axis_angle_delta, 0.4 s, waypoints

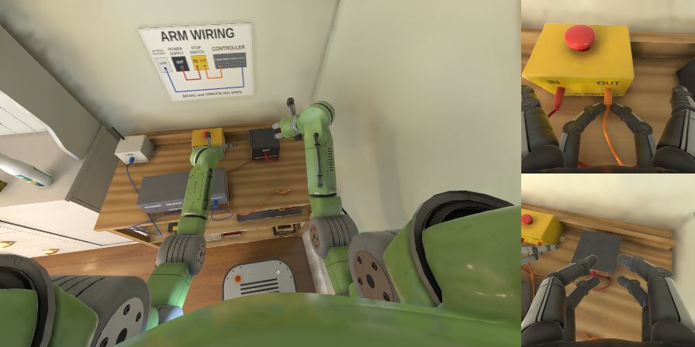R 615 -171 217, 65 17 -74, 26 -97 0, 27, tips 18 -21 147, 18 21 147, -18 21 147, -18 -21 146. L 677 130 60, 73 -1 -68, -1 -100 1, 126, tips 18 94 136, 18 -104 128, -18 -9 147, -18 10 147. Base. Camera 97 -10 722, 53 -7 -84, -14 -99 0

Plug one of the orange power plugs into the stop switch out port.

right position: 0.3 0.0 -0.2; rotation: 0.02 1.00 0.02 0.1; gripper: 2.7; thumb: 0.0 0.0 0.0; index: 0.0 0.0 0.0; middle: 0.0 -0.1 0.0; ring: 0.0 0.0 0.1
left position: -0.4 0.0 0.2; rotation: -0.16 -0.99 0.04 1.2; thumb: 0.0 0.0 0.1; index: 0.0 -0.2 -0.2; middle: 0.0 0.2 0.0; ring: 0.0 -0.3 0.0
base: 0.0 0.0 0.0
